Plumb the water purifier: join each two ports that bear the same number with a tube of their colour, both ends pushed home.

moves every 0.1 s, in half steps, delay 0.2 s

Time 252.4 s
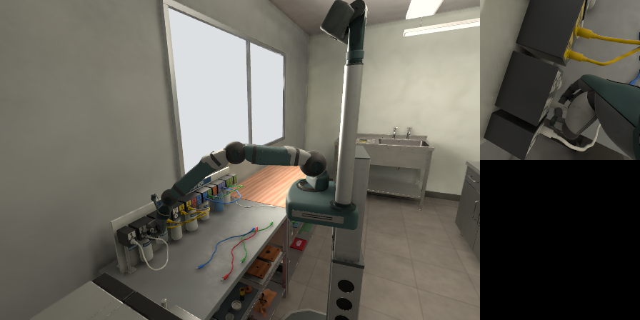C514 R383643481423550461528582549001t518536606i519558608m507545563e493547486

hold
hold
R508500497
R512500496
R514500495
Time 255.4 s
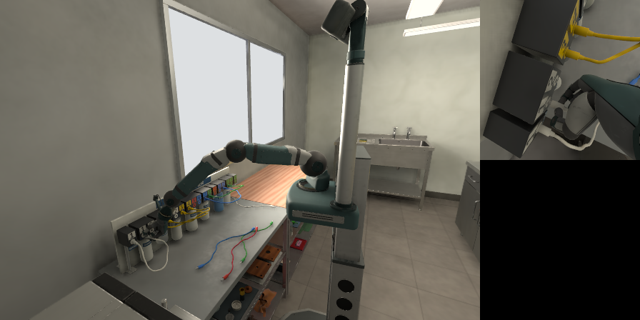C514 R384643480421548461526583549000t517536605i519558608m507545563e493546486

hold
hold
hold
R497498500
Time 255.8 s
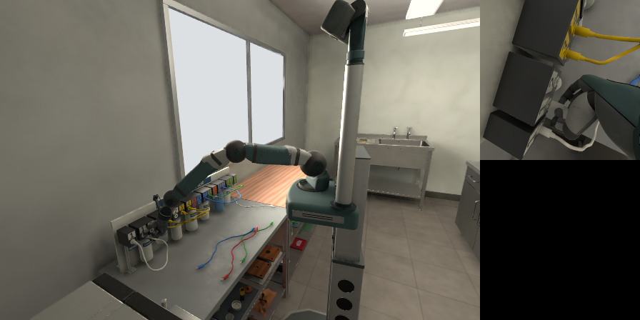C514 R384643481421548462527583548001t517536605i519558608m507545563e493546486

hold
R496498501
R490496503499502498500
R483496508499504496500
R476496511
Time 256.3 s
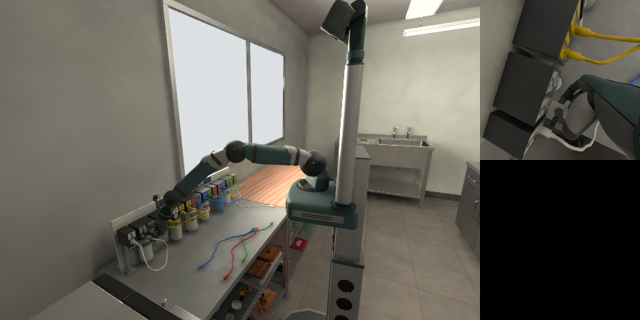C514 R384643481421548462527583548001t517536605i519558608m507545563e493546486

R471496512
R469494509
R468492507
R471492505
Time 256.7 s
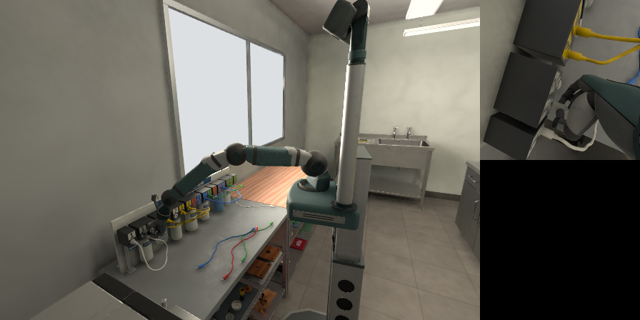C514 R383643481422550463530583548000t514536604i519558607m507545563e493549487

R472490504
R475492504
R480492503
R487494503
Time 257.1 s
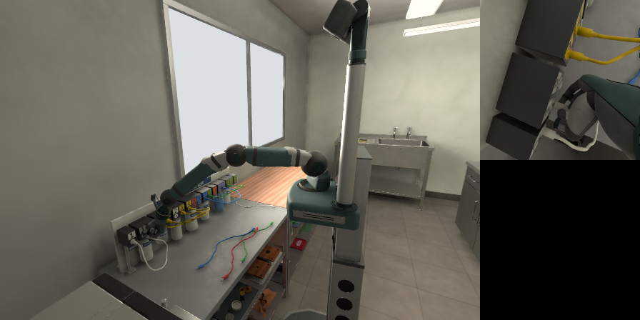C514 R382643482422550463530583547000t512537603i519558607m507545563e492550487

R494496502
R500496500
R503498498
R503498498
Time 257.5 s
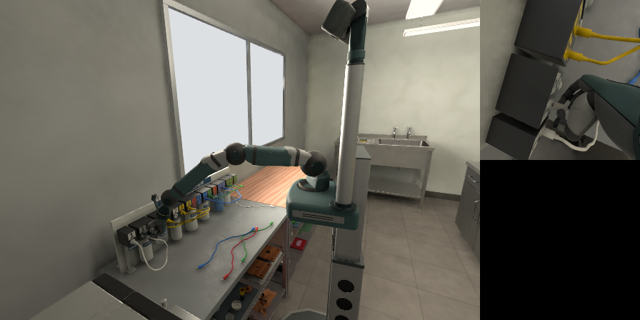C514 R383643482421549463529583547000t513536604i519558608m507545563e493548487

R502498499500500500500
R500498497
hold
R499498498
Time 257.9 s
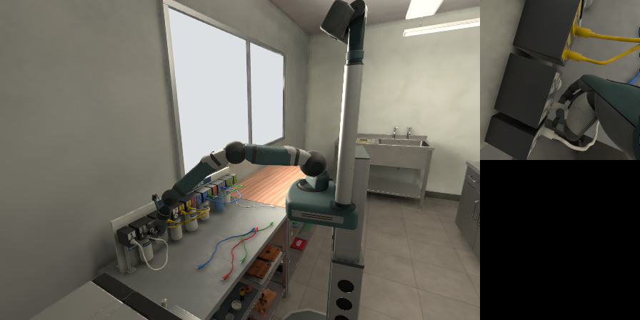C514 R383643481421549463529583547000t514536605i519558608m507545563e493547486

R492498503498504494500
R486496505497508490500
R480496510497508492500
R474496512
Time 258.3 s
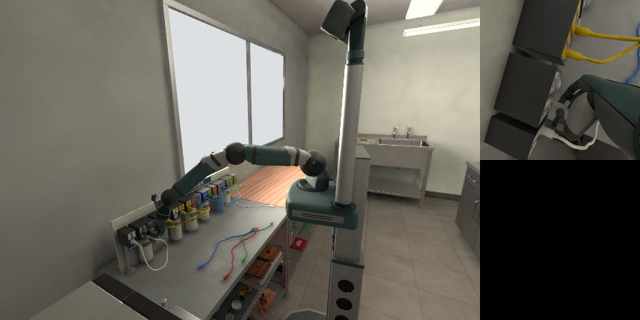C514 R383643481422551464534583545000t514536604i519558608m507545563e492549486

R471494512
R468492507
R470492500
R467490500
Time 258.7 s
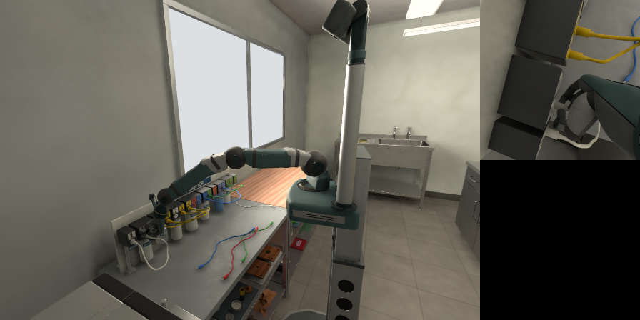C514 R381643482422553465536582544000t513537603i519558607m507545563e492553487

Rt507516492
hold
hold
R481494502
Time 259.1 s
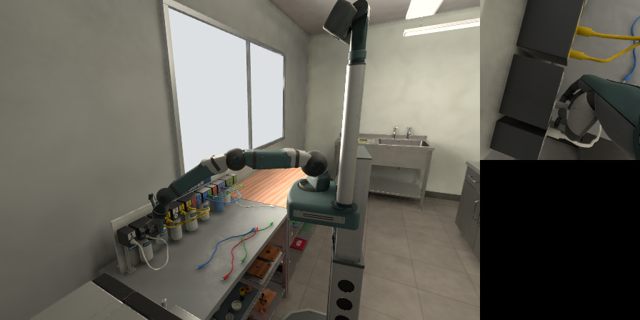C514 R381643482422553466537582544000t512538602i519560607m507545563e492555487

R491496502
R498498501
R504500502
R506500501
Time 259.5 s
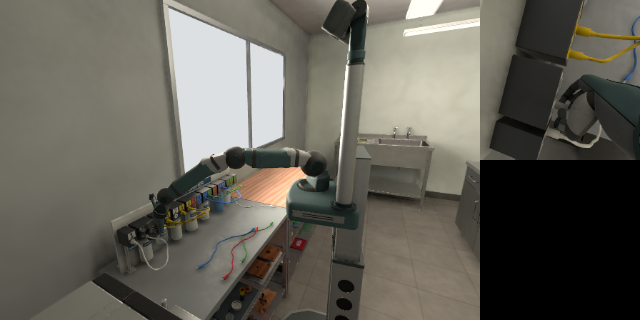C514 R381643482422552466536583544000t513537603i519559607m507545563e492552487

R506500498
Rt506518489
R503498498
hold
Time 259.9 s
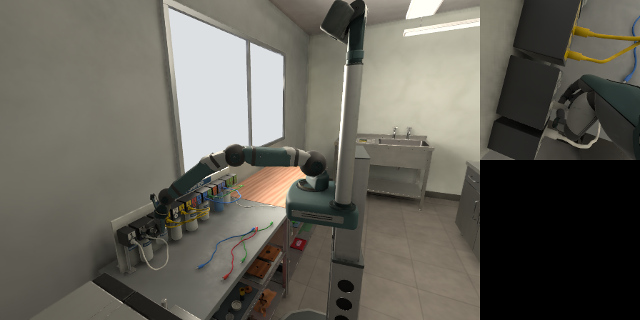C514 R382643482422552465535583544000t514536604i519558608m507545563e492550487

hold
R500500500t503510495i502489494
R498500501t499500500i500499500
Rt499498501i499502500
Rt499495502i498503499
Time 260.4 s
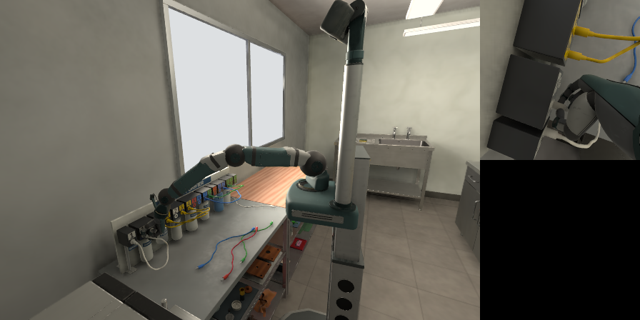C514 R382643482422552465535583544001t514536604i520559609m507545563e492550486

R498500501t500489500i499510498m500499503
R502498503t502490500i498510499m500499506
R509492511500502500500t503493500i499507499
R518486517t503498501i499501500m500500506
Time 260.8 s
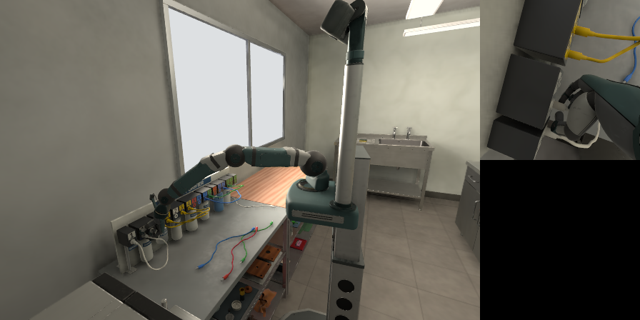C514 R382643482422552465535582544014t514527605i518568608m507544566e492550486

R532480518500502500500t502500501m500500505
R542472518500502500500m500500505
R539468515503498500500
R531464514506492501500
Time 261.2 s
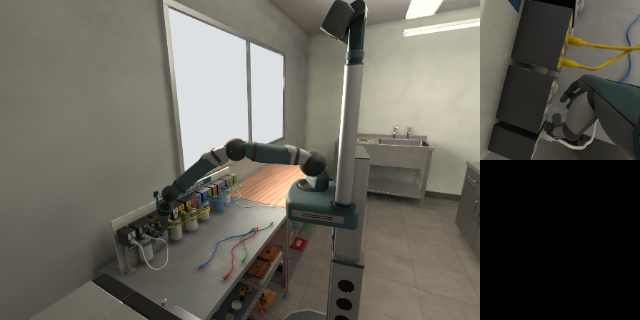C514 R388639485421552466536583544016t517525606i517569608m507544573e494540488

R533456517510482503500
R547446525514476502500
R569442540521466504500
R586446552526458505500
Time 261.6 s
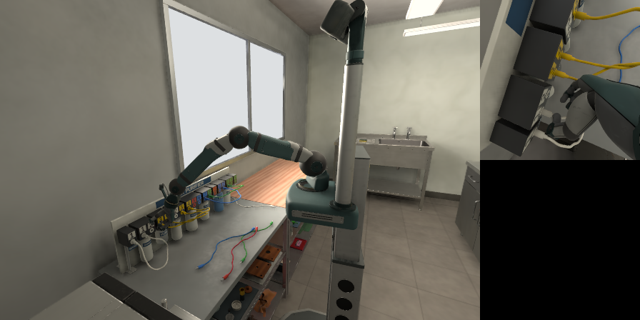C514 R396630489424553461529580552016t517525606i517569608m507544574e499527490

R596460562529456505500
R599474565532456503500
R598488568534456501500
R599496570534456501500
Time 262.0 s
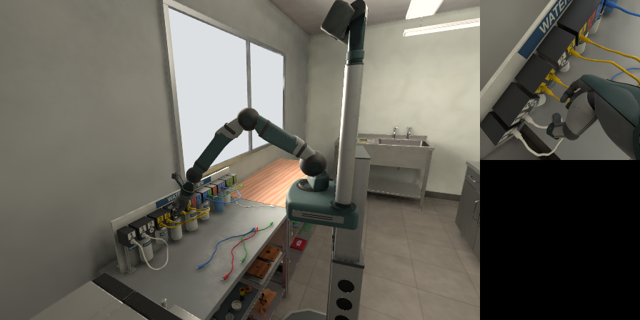C514 R412622498434558452510570570016t517525606i517569608m507544574e508513494

R598502571534458499500
R598506571534460499500
R598510571536460497500
R598514568538460496500
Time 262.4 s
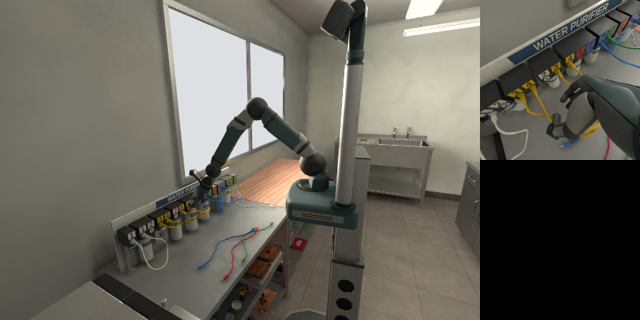C514 R433622512448569450486551585016t517525606i517569608m507544574e517503501

R597518567538460493500
R597522567539460492500
R596528565540460489500
R597532564541460488500
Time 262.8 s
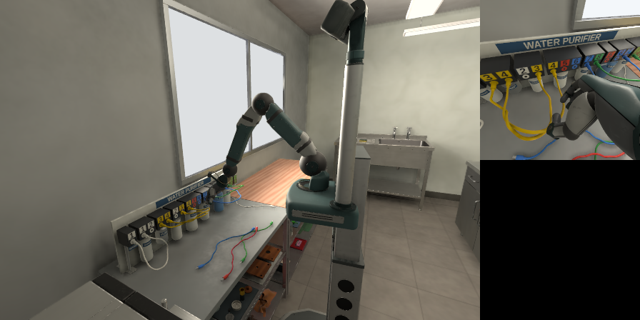C514 R456626528466585460460526588016t517525606i517569608m507544574e526497509

R598538561542460485500
R595544558542460485500
R593552555542462483500
R592558553541462481500
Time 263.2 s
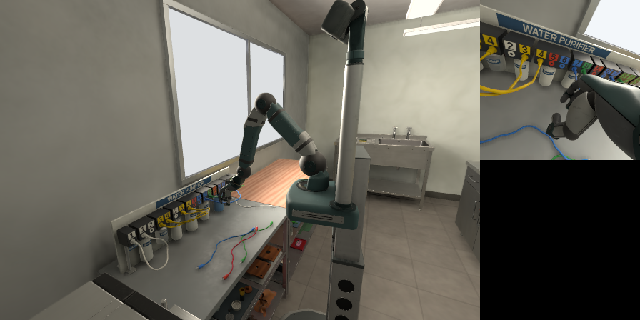C514 R476634540483596479438506578016t517525606i517569608m507544574e528499518

R590564551541462478500
R586568550540462477500
R584574546539464475500
R581576543539466475500
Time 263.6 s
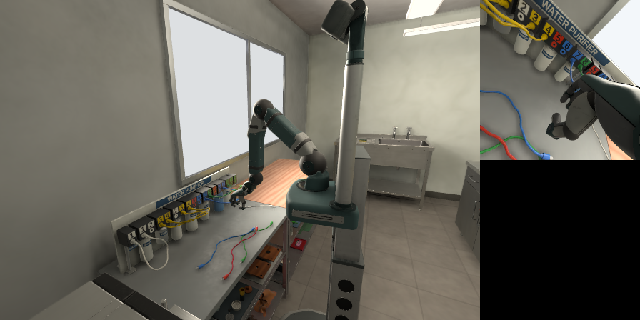C514 R492645550497600502421496562016t517525606i517569608m507544574e527504527

R571572536533470477500
R555564528528476481500
R537550519519482485500
R524536512514486489500
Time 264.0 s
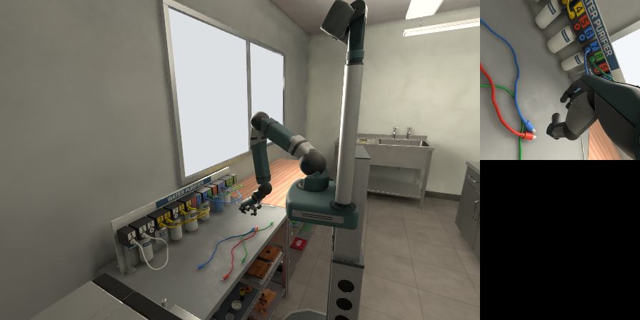C514 R509661559511595530408498540016t517525606i517569608m507544574e524523543

R511518507
R504506502
hold
hold
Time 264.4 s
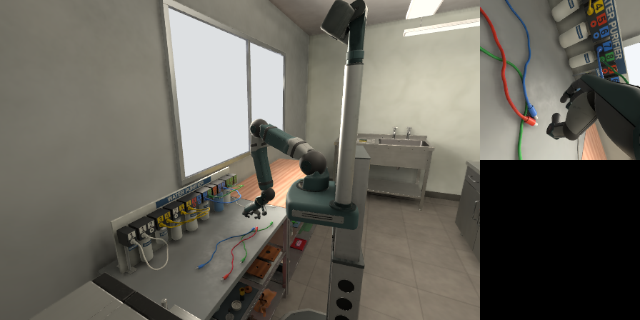C514 R512666561513592536406500534016t517525606i517569608m507544574e523529546

R499510498494506502500t501505500i501496500
R496522495489512506500
R495534494485516507500i500496500
R495542491483520508500t500503498i500496498m500500499
R495552491485518507500t500501500i500499500m499500500
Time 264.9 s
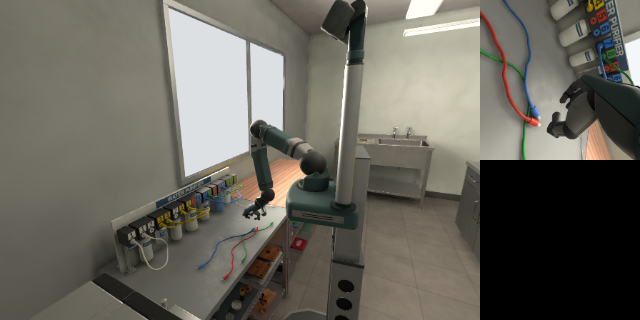C514 R512669560513594531408500539011t518529606i518565608m507544574e522532547

R497556492488514507500t500503499i501495498m500500499
R498550497492508503500t500499501i500501501m500500501
R499540498
R500528500
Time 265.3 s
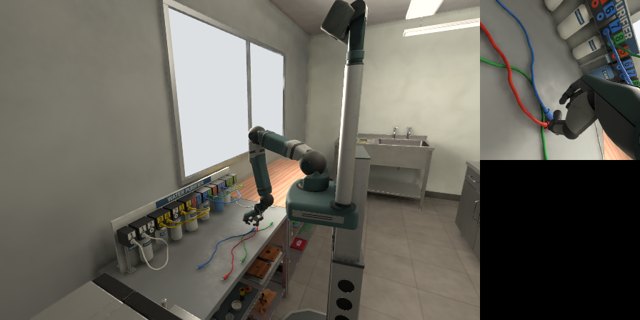C514 R511678559512597521413500548007t518531606i518563607m506544574e520540549

R498520501
R495512504
R492506506
R490504510500502500500
